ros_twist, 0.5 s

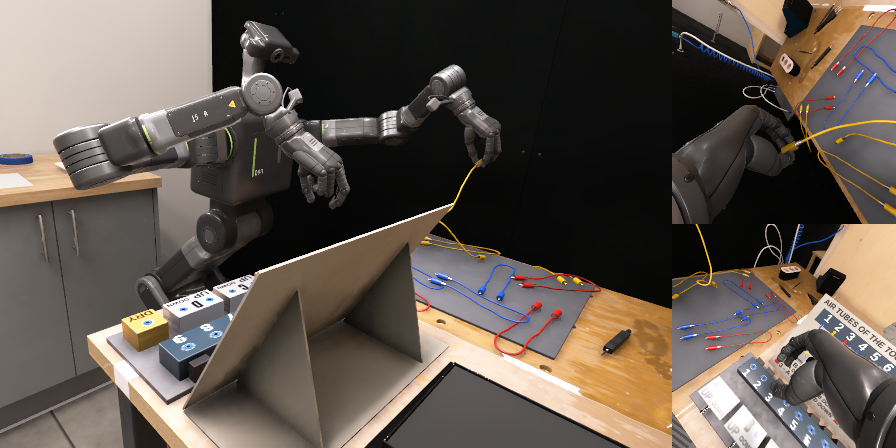R 431 -274 1085, -5 25 -97, 98 18 0, 32, tips 15 23 124, 23 70 125, 6 71 125, -10 40 66, -21 39 59. L 647 185 1146, 10 31 -94, -96 28 -1, 9, tips 15 -34 124, 24 -57 126, 6 -58 125, -10 -42 56, -22 -42 51. Base. Camera 809 -953 1292, -43 85 -32, 88 47 8

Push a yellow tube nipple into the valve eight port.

right_twist: {linear: {x: -0.001, y: -0.001, z: 0.000}, angular: {x: 0.00, y: 0.00, z: 0.00}}
right_gripper: {position: 0.034}
right_thumb: {thumb_x: 0.000, thumb_y: -0.001, thumb_z: -0.001}
right_index: {index_x: -0.001, index_y: 0.001, index_z: -0.001}
right_middle: {middle_x: 0.000, middle_y: 0.000, middle_z: -0.001}
right_ring: {ring_x: 0.000, ring_y: 0.000, ring_z: 0.000}
right_little: {little_x: 0.000, little_y: 0.000, little_z: 0.000}
left_twist: {linear: {x: 0.016, y: 0.015, z: 0.185}, angular: {x: 0.29, y: -0.07, z: -0.14}}
left_gripper: {position: 0.000}
left_thumb: {thumb_x: 0.000, thumb_y: 0.000, thumb_z: 0.000}
left_index: {index_x: 0.000, index_y: 0.000, index_z: 0.000}
left_middle: {middle_x: 0.000, middle_y: 0.000, middle_z: 0.000}
left_ring: {ring_x: 0.000, ring_y: 0.000, ring_z: 0.000}
left_little: {little_x: 0.000, little_y: 0.000, little_z: 0.000}
cmd_vel: {linear: {x: 0.000, y: 0.000}, angular: {z: 0.000}}
